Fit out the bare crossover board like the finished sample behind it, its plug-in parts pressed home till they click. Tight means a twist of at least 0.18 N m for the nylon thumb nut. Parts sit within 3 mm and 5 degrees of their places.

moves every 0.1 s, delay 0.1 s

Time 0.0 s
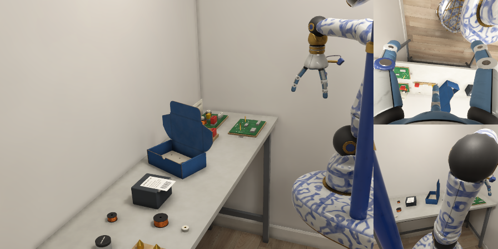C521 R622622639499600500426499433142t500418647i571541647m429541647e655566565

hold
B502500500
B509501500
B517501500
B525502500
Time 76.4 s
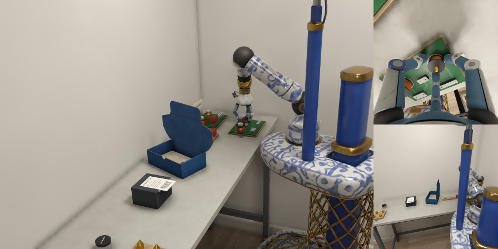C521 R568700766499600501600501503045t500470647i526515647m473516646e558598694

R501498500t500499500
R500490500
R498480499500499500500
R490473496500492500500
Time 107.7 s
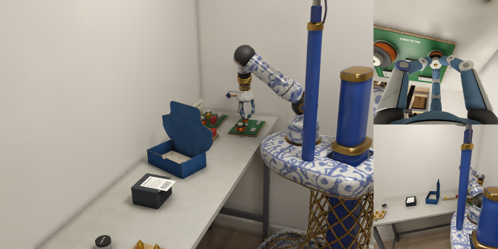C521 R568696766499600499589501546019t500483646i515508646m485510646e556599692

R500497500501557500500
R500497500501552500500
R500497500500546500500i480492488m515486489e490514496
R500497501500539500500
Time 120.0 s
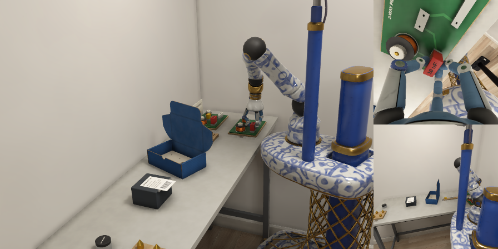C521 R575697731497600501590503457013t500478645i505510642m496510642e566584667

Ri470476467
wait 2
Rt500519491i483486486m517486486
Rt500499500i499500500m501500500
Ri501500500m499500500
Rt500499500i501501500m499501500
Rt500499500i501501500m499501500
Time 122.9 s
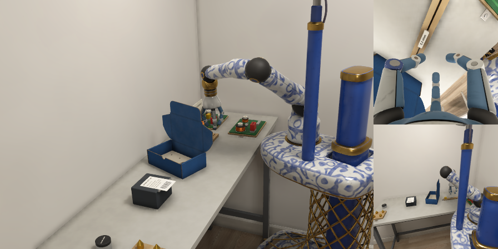C521 R516679693506600498590494457048t500468646i527516646m473516646e561601630

R468518476499499500500e487519498
R483520487
R494516495
R499508498
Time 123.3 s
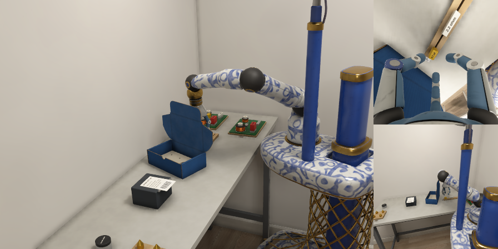C521 R504687685507600498591493458048t500468646i527516646m473516646e557607629

hold
R500500500
hold
R501505500t500504500i497498500m503498500
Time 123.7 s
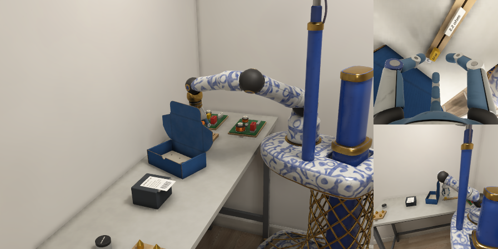C521 R504688684506600497591493458048t500468646i527516646m473516646e557607629

R503513498t500503499i496497499m503498499
R503519498t500501500i499499500m501499500
R502521499t500501500i499499500m501499500
R502518500t500504500i495497499m505497499
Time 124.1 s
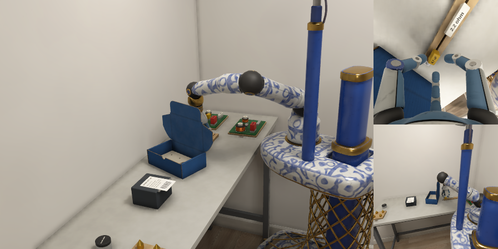C521 R505695684506600497591493458042t500470646i525514646m475515646e556610628

R501513500t500499500i500500501m500500501
R501507500t500503499i495498499m504498499
R500503500t500499501i502501501m499501501
hold
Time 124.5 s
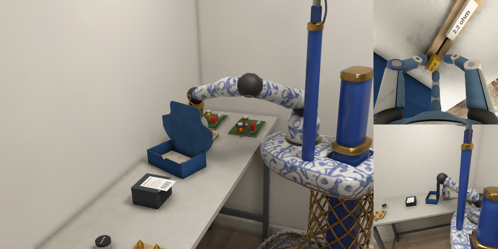C521 R505699684506600497591493458038t500472647i523513646m477514646e555611628

Rt500499501
hold
Rt500505500i495498500m504498500
hold
Rt500505500i495497500m504497500
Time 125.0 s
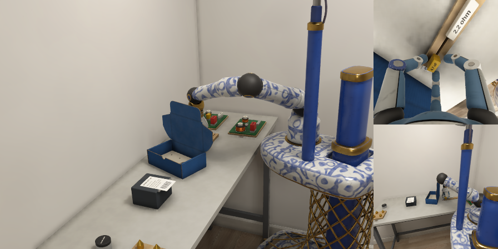C521 R505699684506600497591493458033t500475647i521512647m479513647e555611628

Rt500505500i495497500m504497500
Rt500505500i495497500m504497500
Rt500505500i495497500m504498500
Rt500505500i495497500m504498500
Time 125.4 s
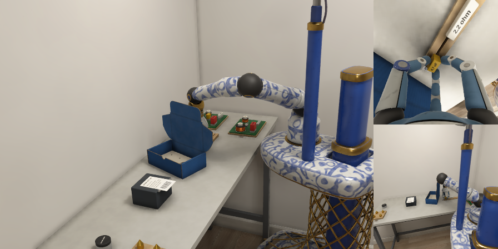C521 R505699684506600497591493458024t500480647i516510647m483510647e555611628

Rt500507497i491494495m508495496
Rt500521488i474485482m525485483
Rt500533477i463478465m537478466
R501494500t500536473i465476463m536477464
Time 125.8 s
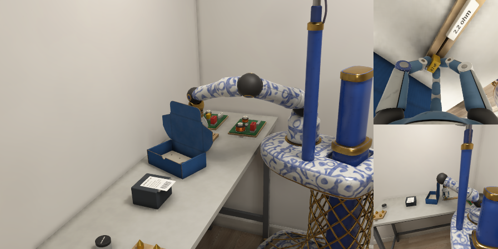C521 R505699684506600497591493458009t500482646i505508642m494508642e555611628

R502483500t500537473i473476471m528477472
R510472504t500535475i470477467m530478469e509487499
R524465510e515479498
R539465514e522472498
